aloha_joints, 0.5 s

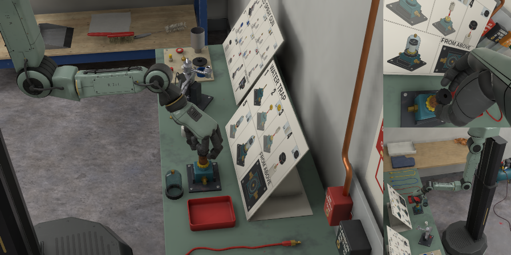R joints 18 -1 98 -17 -63 30, 537 -182 124, 1 1 -100, 72 -69 0, 39, tips 20 27 148, 31 85 150, 8 85 150, -13 48 79. Torso joints 825. Camera 261 -1350 1226, 16 75 -65, 97 -23 -3
[0.306, -0.023, 1.708, -0.298, -1.107, 0.519, 0.34, 0.020, 0.027, 0.148, 0.031, 0.085, 0.150, 0.008, 0.085, 0.150, -0.013, 0.048, 0.079, 0.825]

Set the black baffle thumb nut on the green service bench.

[0.156, 0.104, 1.564, -0.604, -1.455, 1.248, 0.34, 0.019, 0.027, 0.148, 0.030, 0.085, 0.150, 0.008, 0.085, 0.150, -0.013, 0.049, 0.079, 0.825]
